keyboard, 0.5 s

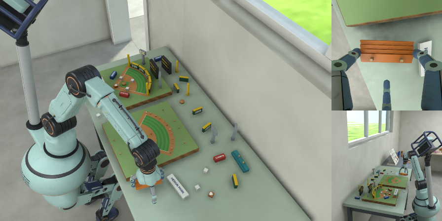R -74 1101 584, 1 100 0, 98 -1 -20, 115, tips 0 -70 147, 58 36 147, -50 29 149. Base. Camera 1154, -1 74 68, 100 1 0

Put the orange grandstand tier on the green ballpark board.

> a69 r18 w78 e31 x15 index 2 0 0
